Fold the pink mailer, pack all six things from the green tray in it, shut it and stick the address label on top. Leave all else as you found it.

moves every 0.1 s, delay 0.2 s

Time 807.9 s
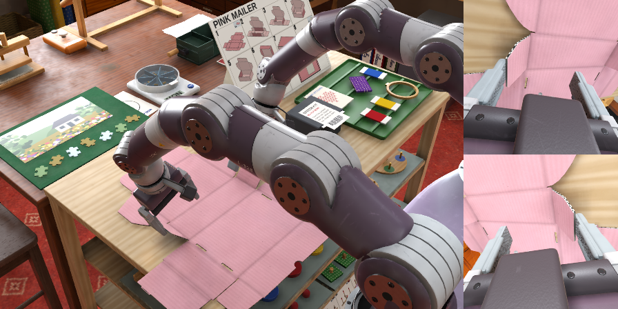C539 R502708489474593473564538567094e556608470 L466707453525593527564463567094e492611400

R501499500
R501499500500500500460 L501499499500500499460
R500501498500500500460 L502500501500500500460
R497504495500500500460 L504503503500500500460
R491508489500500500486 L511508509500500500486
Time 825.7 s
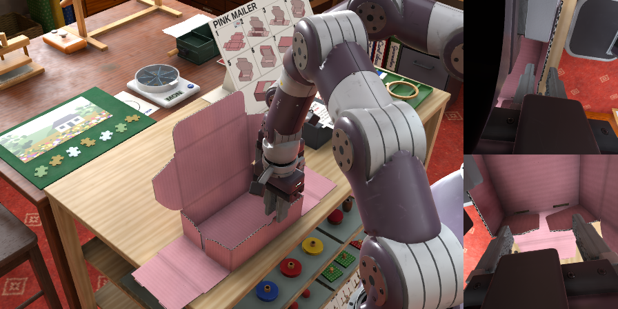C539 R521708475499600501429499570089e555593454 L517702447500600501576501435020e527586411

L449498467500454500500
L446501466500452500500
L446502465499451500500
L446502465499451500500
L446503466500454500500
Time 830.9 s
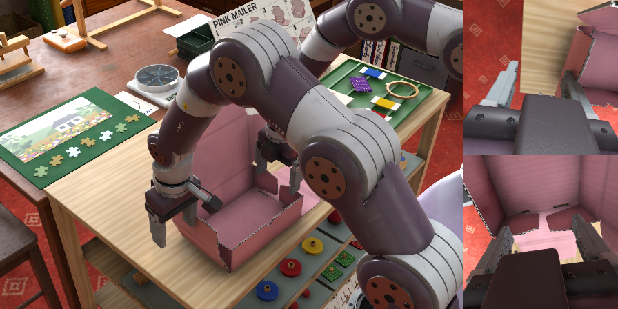C539 R521708474500600501429499570089e555593454 L468693427487599507570504571064e507582394

L514512530505502516500
L510519527506503515500
L506519524508504515500
L502521517509503513500
Re497506502 L498525510509503510500e511537491
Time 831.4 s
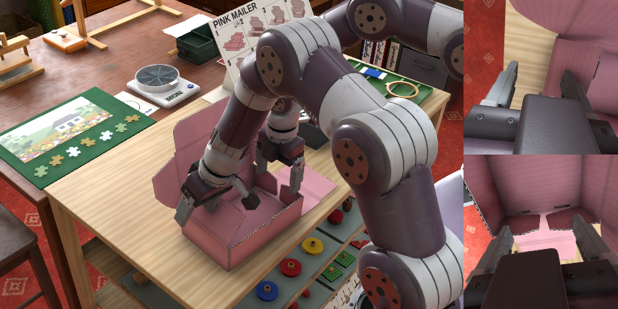C539 R521708474500600500429500570089e555593454 L474697441460590517569518570065e520591398

L495527502506502506500
L494529497
R502508500 L494530495
R502506500 L496530495
L497519496
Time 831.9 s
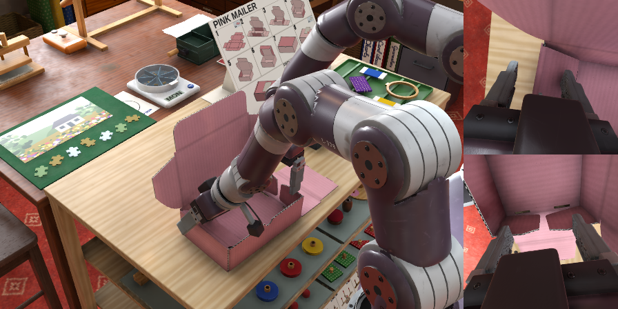C539 R521708474500600500429500570089e555593454 L473710444450582528569519570065e522607395

hold
hold
hold
L498500498500500500460
L497500497500500500460
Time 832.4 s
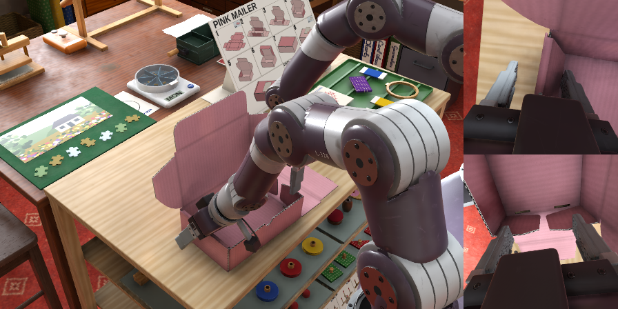C539 R521708474500600500429500570089e555593454 L472717443450582528569519570065e521612395

R502506499 L496500497500500501471
hold
L499502498
L501503500
L501506500
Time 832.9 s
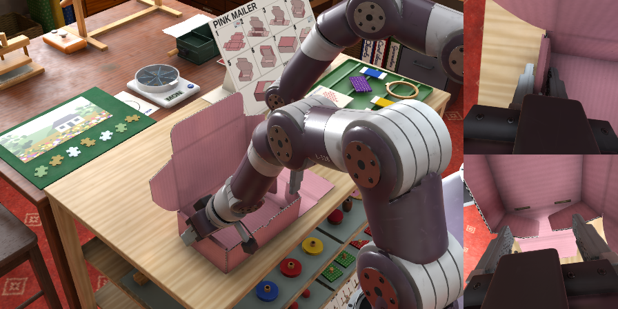C539 R521708474500600500428500570089e555593454 L471716442450582529570517570020e521612393

L502509500
L502511500
L502513500
L502514500
L502513500
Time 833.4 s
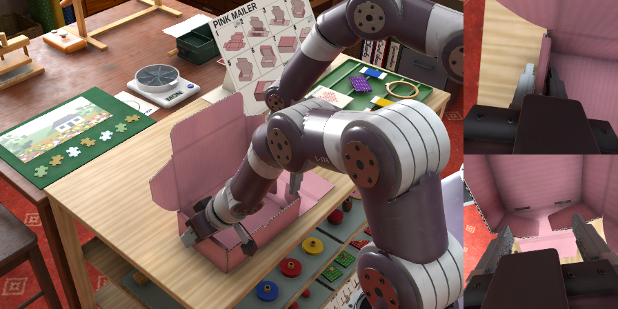C539 R521708474500600500428500570089e555593454 L471718442450582529570518570022e520614394

L502510500
L502508500
L502507500
hold
hold
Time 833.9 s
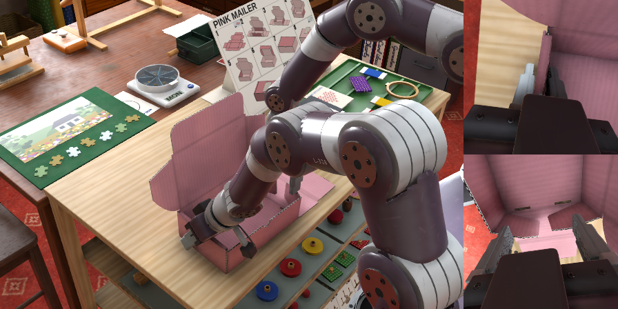C539 R521708474500600500428500570089e555593454 L471719442451582529570517570021e520615394

R498505495
R495502492500501500500
R498491495500504500500
R504480503500511500500
R510481511500526501500
R515492516499540500500
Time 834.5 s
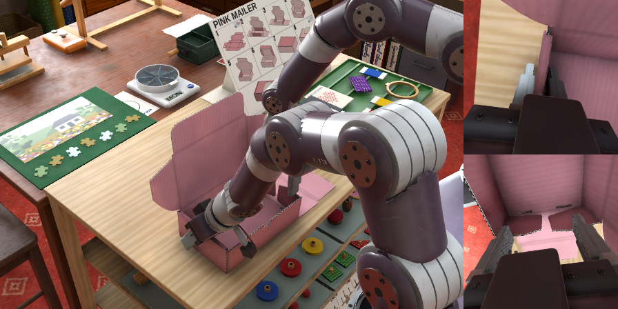C539 R520705473501600500431500572089e556590452 L471719442451582529570517569021e520615394

R517500518499547500500
R517501518500549500500
R517501517500549500500
R517501518500549500500
R519503519500547500500
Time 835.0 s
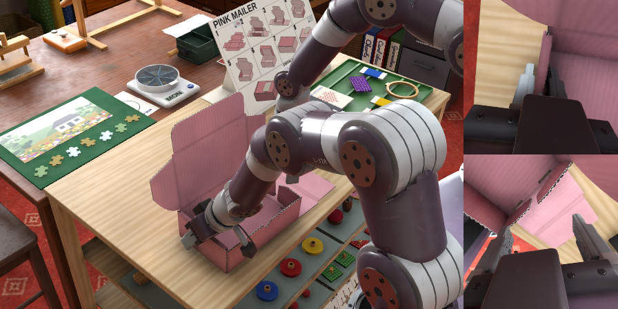C539 R527702480500600500491500600089e561588456 L471719443451582529570517569021e520615394

R521506521500542500500
R525514525500532500500
R530522530500521500500
R535530535501510500500
R536533535
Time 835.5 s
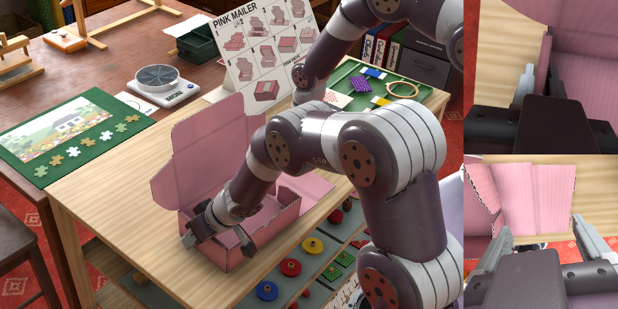C539 R537705491500600500564500577089e566590464 L471719443451582529570517570021e520615394

R524522523
R510508509
hold
R499500499
hold
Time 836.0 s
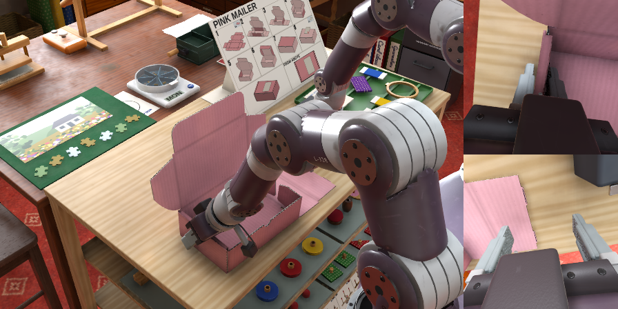C539 R551717504500600500571500570089e571600475 L471719443451582529570517570021e520615394

hold
hold
R499500500
hold
hold
hold
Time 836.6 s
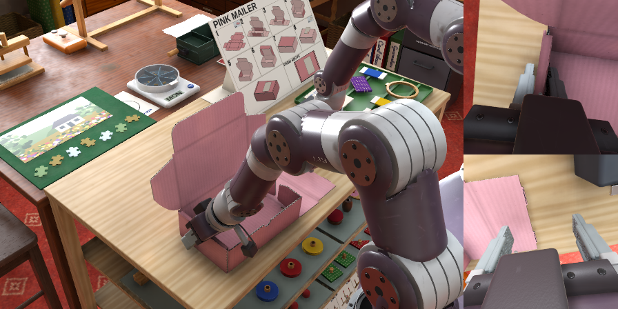C539 R550717504500600500571500571089e571600475 L471719443451582529570517570021e520615394

R500502502499500500460
R499505504499501500460
R499507503500501500460
R500508501501500500460
R501508499500500500460
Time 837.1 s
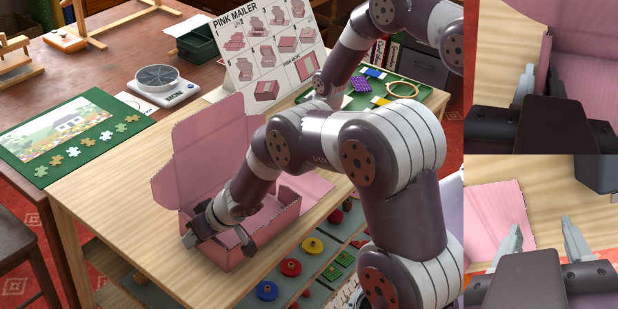C539 R550719505500600499571500570049e571602476 L471719443451582529570517570021e520615394

R500508499500500500460
R499509499500500500487
R498510498
R497507496
R495503494
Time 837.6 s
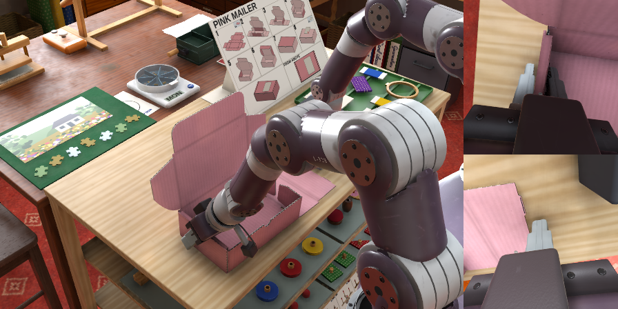C539 R550724505500600499571500570000e570606477 L471719443451582529570517570021e520615394

R496501495
R498501497
R498501497
R497501496
R497501497
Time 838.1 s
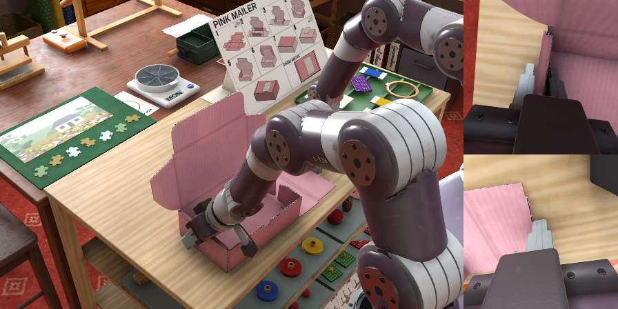C539 R548725503500600500571500570000e568607476 L471719443451582529570517570021e520615394

hold
hold
R497497497
R497493497
R497489497
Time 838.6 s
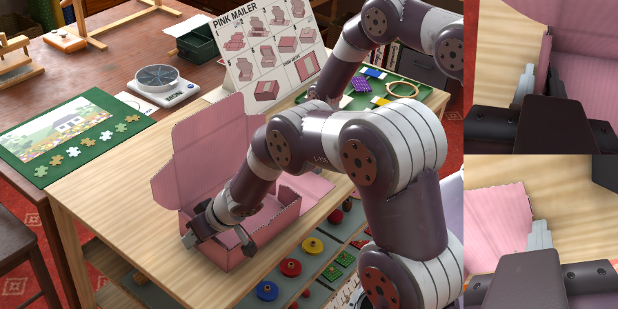C539 R548725503501600500571499570000e568607476 L471719443451582529570517570021e520615394

R496488496
R495487495
R495487495
R494487494
R495490494
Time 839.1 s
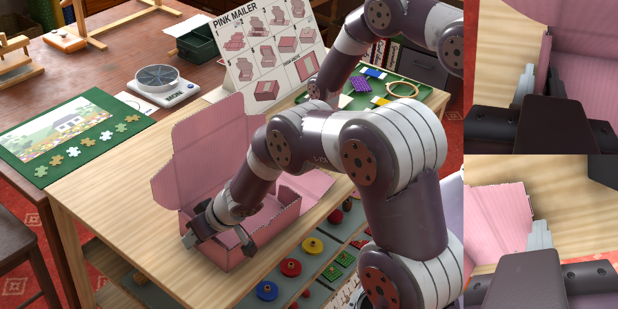C539 R547719502501600500571499570000e568602474 L471719443451582529570517570021e520615394

R501501500
R507514506
R507519507
R504517504
R502511501
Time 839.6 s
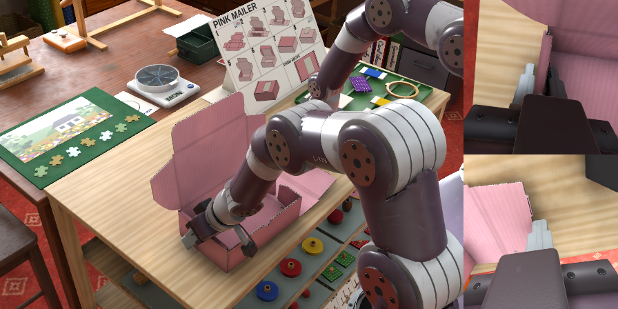C539 R548721504501600500571500570000e569604476 L471719443451582529570517570021e520615394

R500506499
R498503497
R497500496499500501500
R497495496495500505500
R497491495490500510500
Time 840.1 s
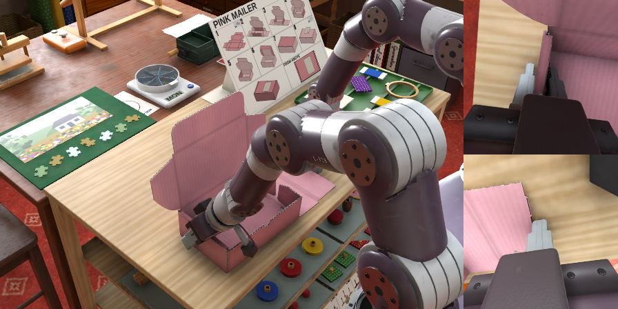C539 R548725503500600499571500570000e569607477 L471719443451582529570517570021e520615394

R495488493487500513500
R493487492486500515500
R491488489485500515500
R488490487486500514500
R486489484489500510500
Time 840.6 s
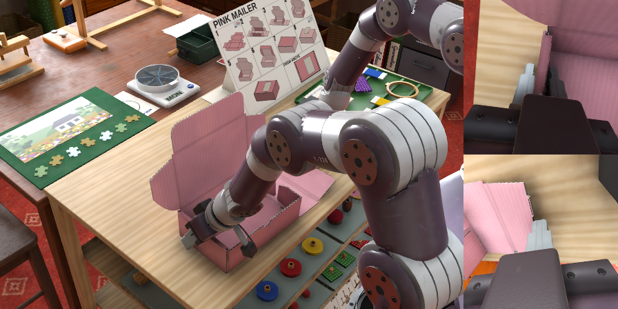C539 R546718502477595478568532566000e577606481 L471719443451582529570517569021e520615394

R484489481493500506500
R481492479
R480497477
R480502478498499500500
R483499484
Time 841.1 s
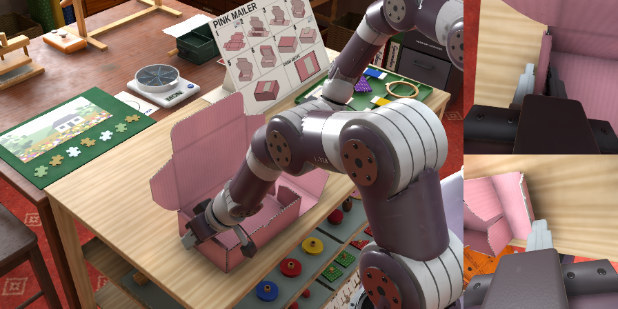C539 R538713494468590469564545563000e576603479 L471719443451582529570517570021e520615394

R490507490499500501500
R498516497499500502500
R502521502
R503520502
R501506499
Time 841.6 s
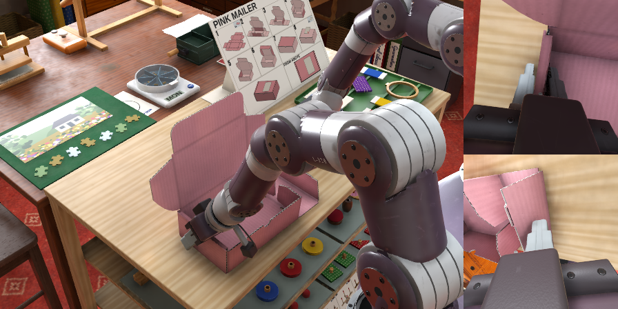C539 R534718490467588467563547562000e573608479 L471719443451582529570517570021e520615394

R498490496500500499500
R493478492502500497500
R489474488506500495500
R484474485511501493500
R480477483514502492500
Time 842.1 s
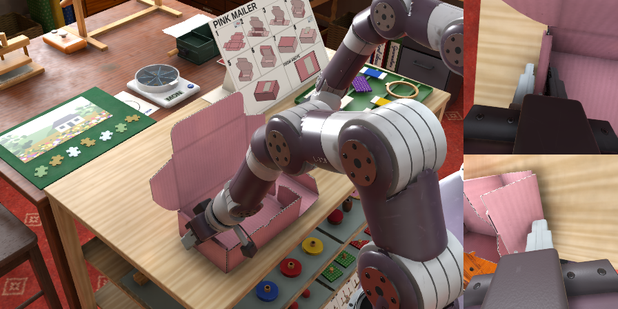C539 R532713488470591471565542564000e571602475 L471719443451582529570517570021e520615394

R476481482517502492500
R476486483517502494500
R483491489512501497500
R492496496
hold
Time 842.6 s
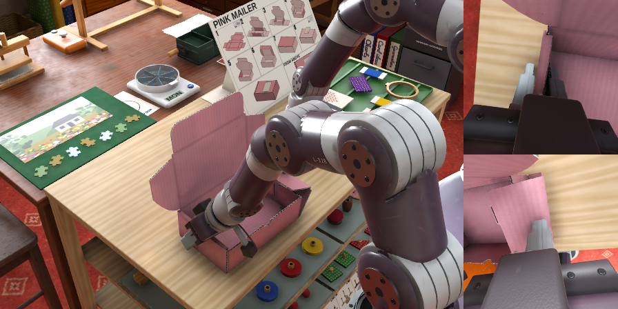C539 R523704480481598497571516569000e563589459 L471719443451582529570517570021e520615394

hold
L500500500500500500500
hold
hold
hold
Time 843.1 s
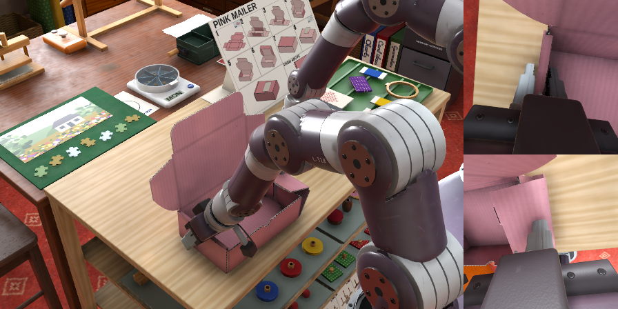C539 R522704480481598497570516569000e562589458 L471719443453583529570515570020e520614394

hold
L501499499500500500500
hold
hold
hold
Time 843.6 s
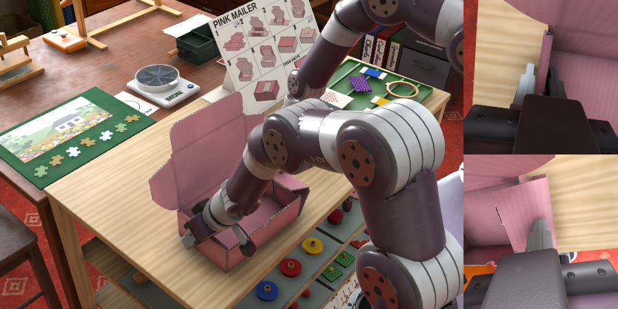C539 R522704480481598497570516569000e563589458 L471719443454584529570514570020e519614394

R499498503508501500540 L500499500500500502513
R497496506516501499540
R492496502516501501540 L500499499500500501500
R488497496512500502528
R487497495511500502500
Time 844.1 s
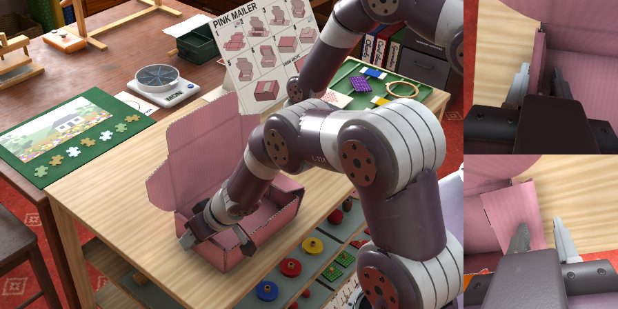C539 R521703482481598511571505570046e561587456 L471719443453583529570515570033e520614393

R488498496511500502500
R487501497514500502500
R485506498518499503500
R488511501520498504500
R493515503518498504500
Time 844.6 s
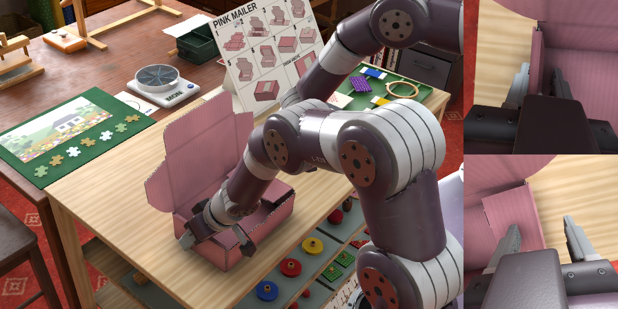C539 R513704480477590536571490570065e564596442 L471719442453583529570515570033e520614393

R499518505511499503500e504529492 L501500500499499503500
R503522505e495519502 L502500500499499504500
R505526505 L502498500499500503500
R506527504 L501496499
R505517502e496513503 L500496499
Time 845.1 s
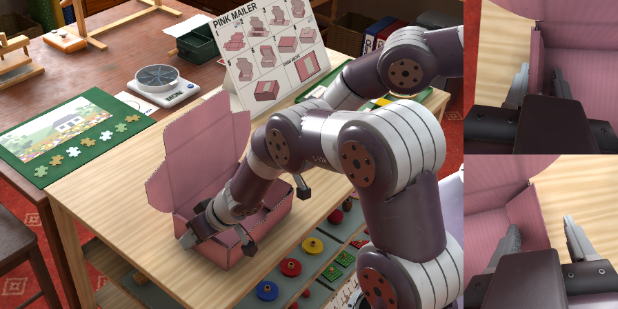C539 R512714482472582550570481569065e566611438 L471719442450582528569519570033e521614394

hold
hold
hold
R501500501500499500460 L500498500500499501500
R498500509501494500460 L501498502500495501500
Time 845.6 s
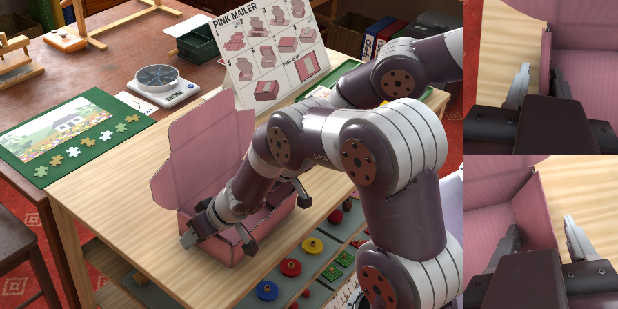C539 R513718483472582550570481569065e566614439 L471718442450582528569519570033e521613394

R496500518501491499468e500503513 L503499501500491500500e500500505
R498501514501493499500e497502511 L504500501499493500500e501499510
hold
R501502500
R501502500
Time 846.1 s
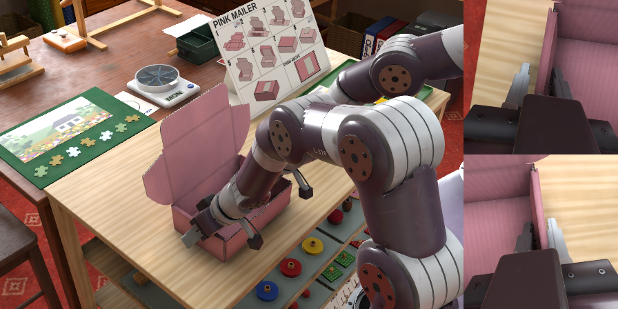C539 R511718488467582546563482576022e566614442 L472718443447582523562519576033e522613397

R501504500502500499500
R501506500
R501507500
R501509499
R501512499
